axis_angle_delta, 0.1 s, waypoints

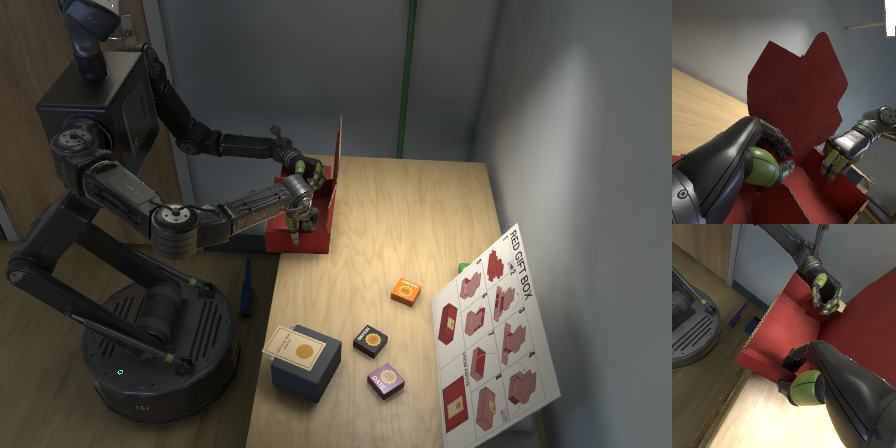R 502 -145 833, -1 -20 -98, 5 98 -20, 4, tips 15 49 122, 23 67 124, 6 69 123, -10 43 56, -22 42 51. L 515 60 849, 0 -99 -14, -95 4 -29, 4, tips 17 -40 123, 24 -58 125, 7 -60 125, -10 -41 65, -22 -40 59. Base. Camera 641 -1244 1888, -2 74 -67, 100 5 2

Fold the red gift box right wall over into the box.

right position: -0.1 -0.2 -1.7; rotation: -0.99 0.11 0.00 5.6; gripper: 0.1; thumb: 0.4 2.3 -1.2; index: -0.1 -1.0 -0.2; middle: 0.0 -0.8 -0.2; ring: 0.0 0.0 0.1; little: 0.0 0.0 0.0
left position: -0.1 0.0 -0.8; rotation: -0.43 0.89 -0.14 1.0; gripper: 0.7; thumb: -0.2 0.4 0.0; index: 0.0 0.0 0.0; middle: -0.1 0.1 0.0; ring: 0.0 0.0 0.0; little: 0.0 0.0 0.0
base: 0.0 0.0 0.0
